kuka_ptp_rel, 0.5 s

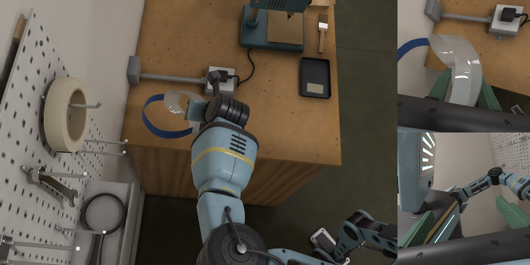R joints 86 18 -13 103 -50 85 -11, 353 -84 1373, -45 89 -7, 89 44 -15, 110. L joints 120 40 -114 91 -104 54 12, 628 235 971, 46 -5 -89, -65 -70 -30, 44. Torso joints 465. Camera 337 524 1872, 26 -27 -93, -64 -77 4

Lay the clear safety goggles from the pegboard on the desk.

R: PTP_REL {A1 -0.10, A2 0.00, A3 -0.01, A4 -0.01, A5 -0.01, A6 0.02, A7 -0.05}
L: PTP_REL {A1 -12.84, A2 -4.58, A3 3.27, A4 -10.57, A5 -17.06, A6 -17.32, A7 22.09}
L: GRIP(34.6)
